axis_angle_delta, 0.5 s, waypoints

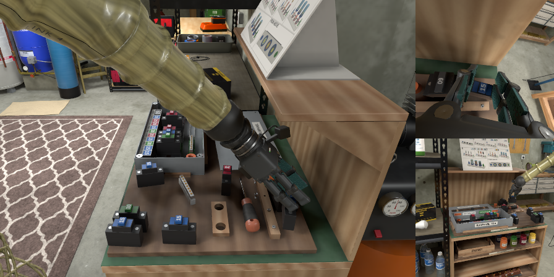R 870 -470 124, 57 -44 -69, -60 -80 1, 41. Camera 470 -846 558, 38 77 -50, 90 -44 1

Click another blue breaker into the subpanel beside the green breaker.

position: -3.5 7.1 4.6; rotation: -0.43 -0.07 -0.90 11.7; gripper: 3.0
